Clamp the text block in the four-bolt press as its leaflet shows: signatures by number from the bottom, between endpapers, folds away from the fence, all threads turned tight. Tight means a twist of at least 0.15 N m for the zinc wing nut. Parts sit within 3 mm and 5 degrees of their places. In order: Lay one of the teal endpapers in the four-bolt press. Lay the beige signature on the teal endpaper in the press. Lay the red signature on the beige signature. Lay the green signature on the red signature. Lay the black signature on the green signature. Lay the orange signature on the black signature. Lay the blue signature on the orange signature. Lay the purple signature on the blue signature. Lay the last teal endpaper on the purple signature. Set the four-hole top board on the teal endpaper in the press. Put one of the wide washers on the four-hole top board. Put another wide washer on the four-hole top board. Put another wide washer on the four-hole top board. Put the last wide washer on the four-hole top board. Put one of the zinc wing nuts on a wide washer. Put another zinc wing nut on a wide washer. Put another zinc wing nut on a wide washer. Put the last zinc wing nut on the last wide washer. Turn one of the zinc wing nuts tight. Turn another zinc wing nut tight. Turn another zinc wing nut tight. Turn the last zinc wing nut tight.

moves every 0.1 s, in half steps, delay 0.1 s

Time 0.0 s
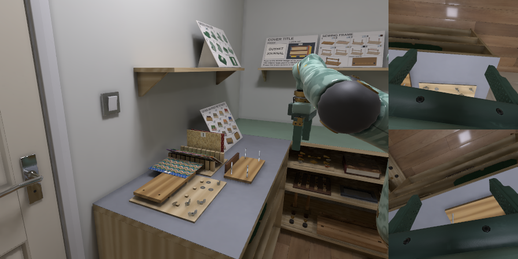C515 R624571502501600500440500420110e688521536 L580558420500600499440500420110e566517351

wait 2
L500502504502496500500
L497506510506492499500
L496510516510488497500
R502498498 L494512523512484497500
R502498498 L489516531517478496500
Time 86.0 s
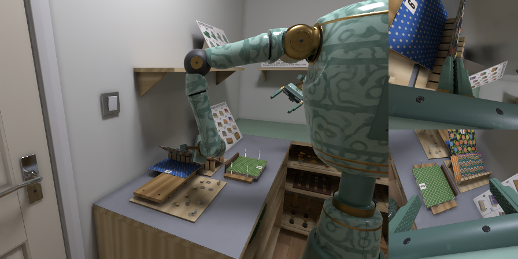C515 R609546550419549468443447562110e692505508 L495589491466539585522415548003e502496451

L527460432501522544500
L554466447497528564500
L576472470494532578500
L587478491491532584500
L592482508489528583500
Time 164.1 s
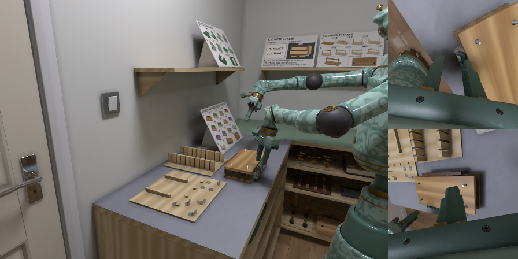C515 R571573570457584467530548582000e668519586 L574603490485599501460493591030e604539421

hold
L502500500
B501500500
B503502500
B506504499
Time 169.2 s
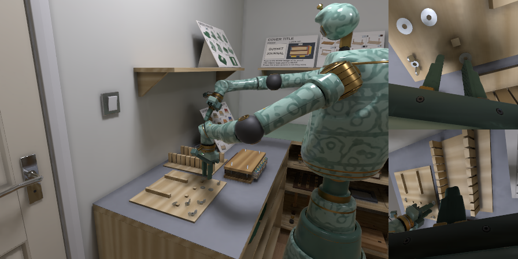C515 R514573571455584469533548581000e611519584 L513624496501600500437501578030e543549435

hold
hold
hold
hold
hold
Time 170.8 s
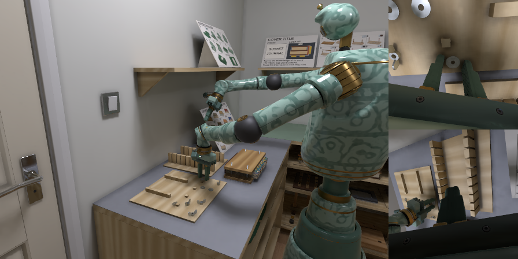C515 R514573571455584468533548581000e611519584 L510627498500600500428500569030e544550438

L500498500500500500500
hold
hold
hold
hold
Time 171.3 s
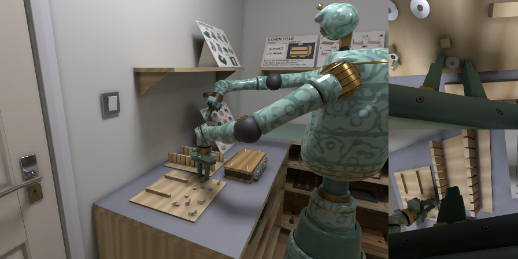C515 R514573571455584468533548581000e611519584 L510627498500600500428500570030e544550438

hold
L502502496
L502504496500502500500
L502504496
L502504496498500500485
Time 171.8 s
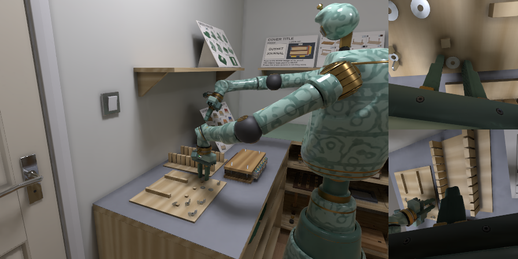C515 R515573572455584468533548581000e611519584 L510627498500600500429500570030e544550437

hold
L500504496500500500500
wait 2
L502504498500500500493
L502500498500500500504
L502480498
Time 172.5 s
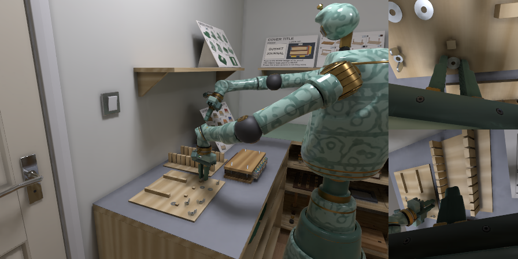C515 R515573571455584468533548581000e611519584 L510627497500600500429500570020e544550437

L502454500
L508430505
L520424516
L548444541
L573470568
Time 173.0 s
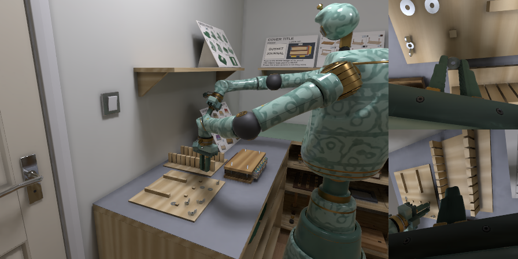C515 R514573571455584468533548581000e611519584 L513613500499600500428499570020e541544435

L586484581
L590490584
L592490584
L590490584
L588490582
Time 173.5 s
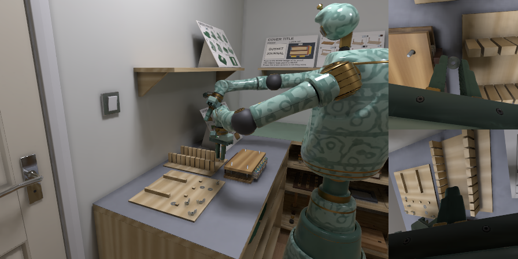C515 R514573571455584468533548581000e611519584 L534609520500600500428500570020e543545448

L590490584
L590490584
L590490584
L588490582
L586492581
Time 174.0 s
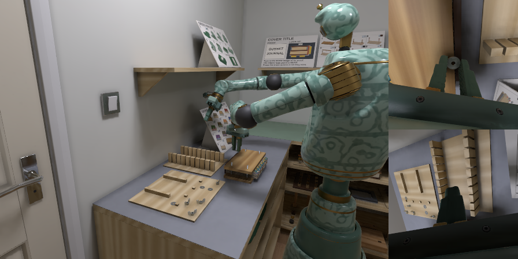C515 R514573571455584468533548581000e611519584 L559607545500600500428500570020e554545475

L571500568
L553508548
L528508525
L509502507
hold
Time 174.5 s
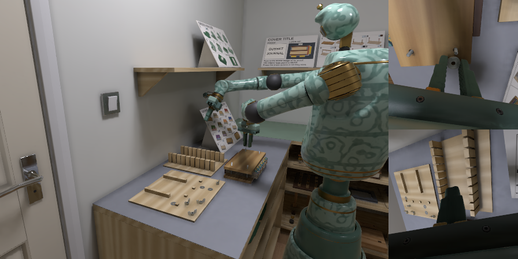C515 R515573572455584468533548581000e611519584 L573607558500600500428500570020e563544487

hold
hold
hold
L498500498
L494502495
L495502493
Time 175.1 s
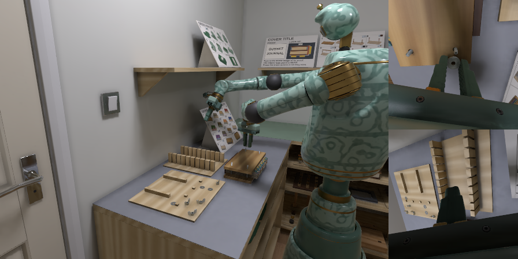C515 R514573571455584468533548581000e611519584 L573608558500600500429500570020e563545487

L495502493
L495502493
L495502493
L493502493
L493502493
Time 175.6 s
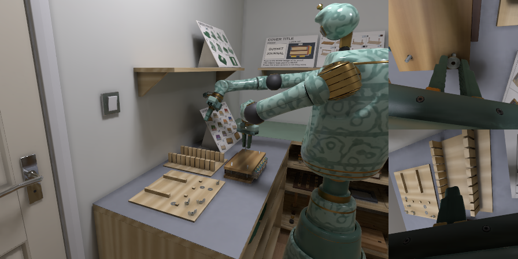C515 R514573571455584468533548581000e611519584 L571609556500600500429500570020e561545485

L496502496
L500502498
L502502500
L502504502
L502506502
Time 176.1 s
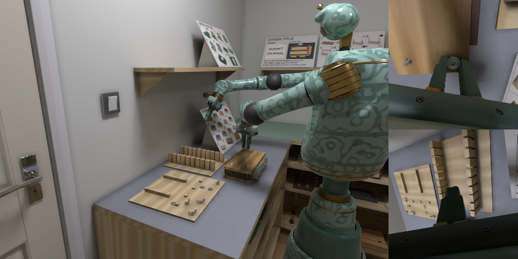C515 R514573571455584468533548581000e611519584 L570609556500600500429500570020e561546484

L500508500
L500508500
L500510500
L500510500
L502510500
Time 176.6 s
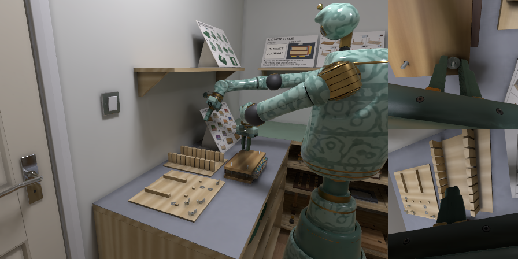C515 R514573571455584468533548581000e611519584 L570612556500600500429500570020e562547485

L502510500
L500510500
L500508500
L500500500
hold
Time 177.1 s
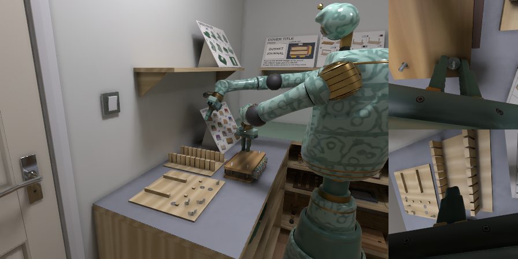C515 R515573571455584469533548581000e611519584 L571613556500600500428500570020e563547485

hold
hold
hold
hold
L500500500500500500510
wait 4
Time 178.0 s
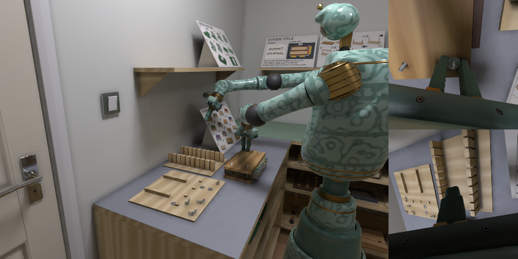C515 R514573571455584468533548581000e611519584 L570613556500600500429500570030e563547485

hold
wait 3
L500480498
L499452494
L479454468500504500500
L455480433500510500500
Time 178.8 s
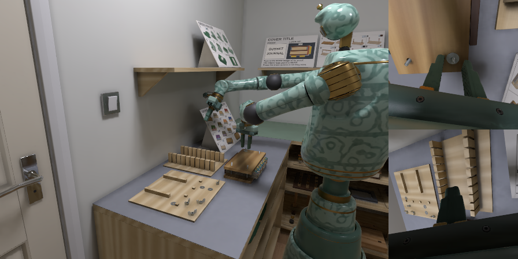C515 R514573572455584468533548581000e611519584 L570607555500600500429500570030e561546484

L439502409500514500500
L434508399498514500500
L434508399498514500500
L434506399498514500500
L432506398498514500500
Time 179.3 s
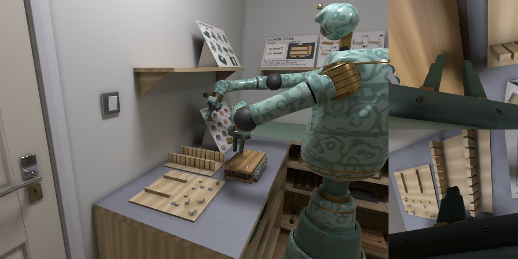C515 R514573572455584468533548581000e611519584 L552607528499600500439499579030e545546456

L432508398498514498500
L432508398500514498500
L434506401500514500500
L434508401498514502500
L434508403498514502500
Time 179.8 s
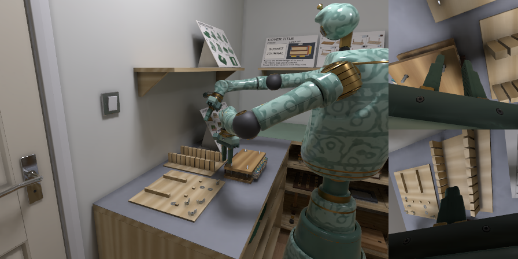C515 R514573571455584468533548581000e611519584 L534609501500600500450500586030e542545429

L436508403500514500500
L434506401500514500500
L441514409500512500500
L453526427500510500500
L475546455
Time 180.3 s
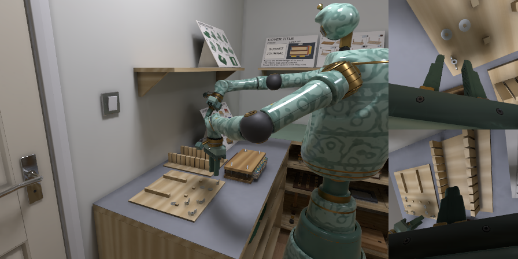C515 R514573571455584468533548581000e611519584 L518614476501600501460500592030e545542411

L494564483498502502500
L502554498
L504524500
L502504500
hold
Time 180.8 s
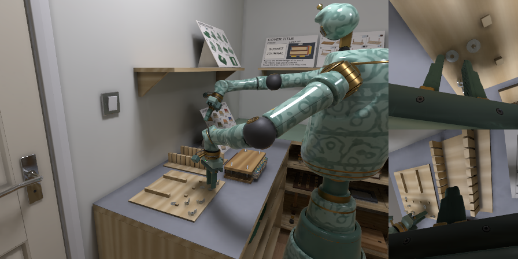C515 R514573571455584468533548581000e611519584 L518623474500600500461500592030e546546412

hold
L498508496502512500500
L495516493502522500500
L495512493500516500500
L498504498
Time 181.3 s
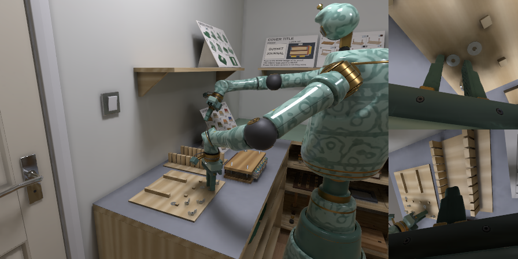C515 R514573571455584468533548581000e611519584 L517626473500600500471500596030e547547412

L500506500
L502510500
L502508500
L502506500500500500485
hold
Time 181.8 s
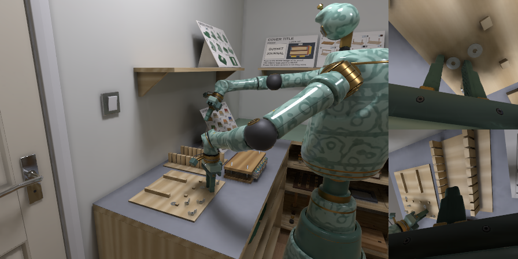C515 R515573571455584468533548581000e611519584 L517627473500600500471500596022e547547412

L502506502502500500500
hold
hold
L502506500500500500493
L502502500500500500504
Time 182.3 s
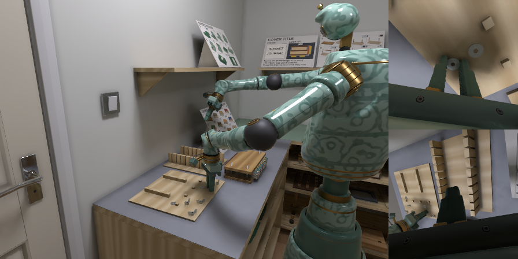C515 R515573571455584468533548581000e611519584 L517627473500600500471500596020e547547412

L502480500
L504452500
L509428507
L524424521
L549444547500498498500
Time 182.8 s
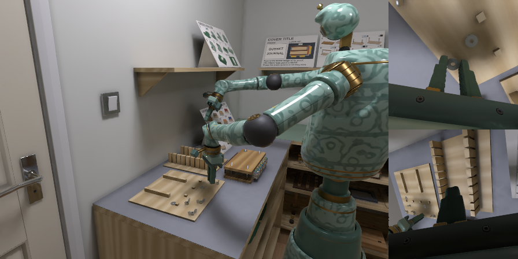C515 R515573571455584468533548581000e611519584 L519614475499600500471500596020e545542410

L575470572500496498500
L588486586
L591490590500496500500
L591492588
L591492588500498498500
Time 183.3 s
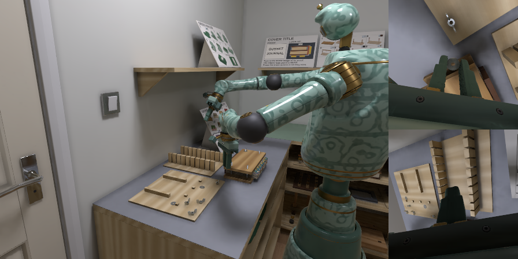C515 R514573571455584468533548581000e611519584 L538610495500600500468500595020e543544421

L591492588500496498500
L591492590
L591492588500498500500
L591490588500496500500
L589490588
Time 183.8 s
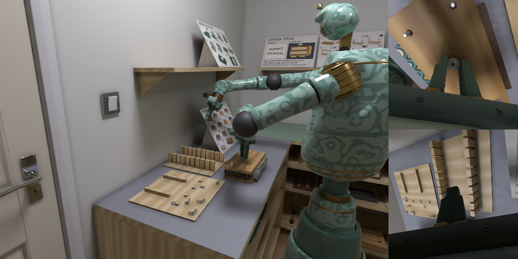C515 R514573571455584468533548581000e611519584 L562608519500600500465500594020e544548446

L589492588500498500500e541508603
L591492590502496500500
L589492586
L573500570502498500500
L555510552502498498500
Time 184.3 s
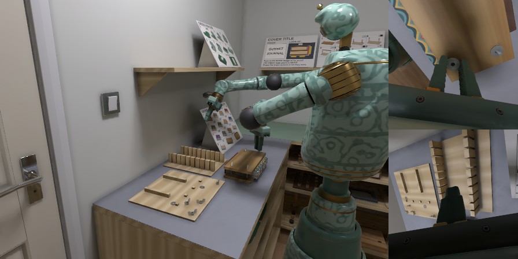C515 R515573572455584468533548581000e611519584 L585606543499600500463500593020e555548474

L529508529
hold
hold
L498500498500500500500
hold
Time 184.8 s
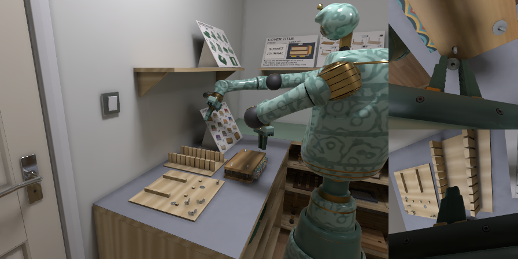C515 R514573571455584468533548581000e611519584 L590607548500600501462500592020e561549482

hold
hold
L496502498
L494504497
L492504497
L492502497
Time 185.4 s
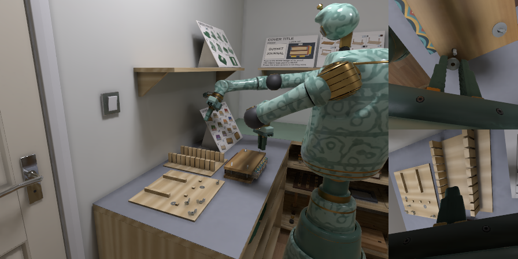C515 R514573571455584468533548581000e611519584 L590608548500600500462500592020e561549481

L490502495
L490504495
L492504495
L492504497
hold
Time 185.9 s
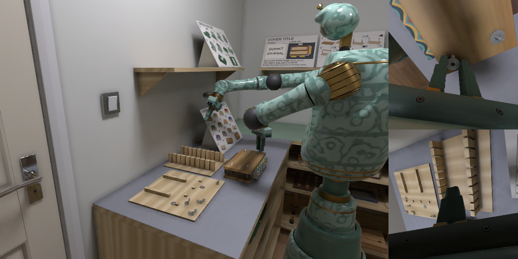C515 R514573571455584468533548581000e611519584 L587609547500600500462500592020e560550480

L500504500
L502506500
L504508500
L502500500
hold
